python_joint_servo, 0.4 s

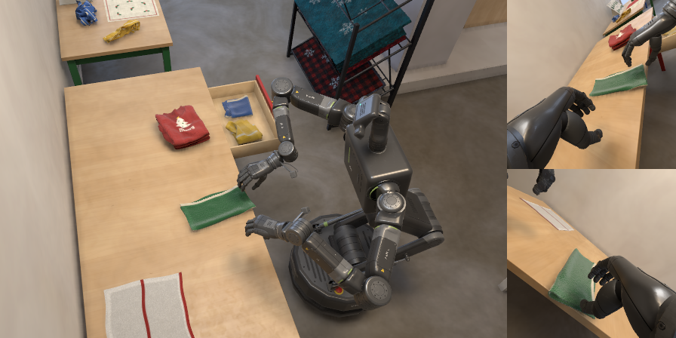R joints 100 43 -103 129 17 -69 91, 520 -71 851, 42 12 -90, 87 24 44, 44, tips 15 17 124, 21 77 125, 4 77 126, -12 77 122, -27 79 109. L joints 85 63 -63 115 82 -55 10, 527 185 925, 18 -16 -97, -72 65 -24, 39, tips 15 -20 124, 21 -74 125, 4 -74 125, -13 -75 122, -28 -77 109. Torso joints 172. Base. Camera 788 1008 2383, -16 -60 -78, -98 18 6
right.servo_j([1.749, 0.742, -1.797, 2.252, 0.296, -1.207, 1.586])
right.gripper.move(0.044)
right.move_thumb(0.015, 0.017, 0.124)
right.move_index(0.021, 0.077, 0.125)
right.move_middle(0.004, 0.077, 0.126)
right.move_ring(-0.012, 0.077, 0.122)
right.move_little(-0.027, 0.079, 0.109)
left.servo_j([1.490, 1.095, -1.092, 2.003, 1.424, -0.965, 0.175])
left.gripper.move(0.039)
left.move_thumb(0.015, -0.020, 0.124)
left.move_index(0.021, -0.074, 0.125)
left.move_middle(0.004, -0.074, 0.125)
left.move_ring(-0.013, -0.075, 0.122)
left.move_little(-0.028, -0.077, 0.109)
torso.move(0.172)
base.move(0.000, 0.000, 0.000)

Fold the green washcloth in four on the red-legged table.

right.servo_j([1.737, 0.750, -1.802, 2.258, 0.272, -1.207, 1.592])
right.move_thumb(0.015, 0.018, 0.124)
right.move_ring(-0.012, 0.076, 0.122)
left.servo_j([1.485, 1.091, -1.091, 2.001, 1.436, -0.960, 0.156])
left.gripper.move(0.040)
